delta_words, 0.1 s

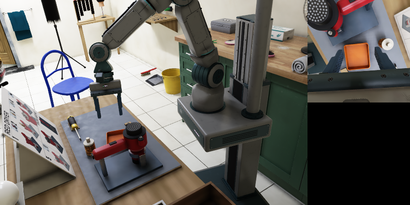R -207 466 800, 3 96 -29, -99 -2 -16, 69. Base. Camera 647, -4 48 88, 100 9 0

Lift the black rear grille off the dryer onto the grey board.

R right 42 up 16 near 37 tipnear 3 cw 3 tipright 1 B500500500
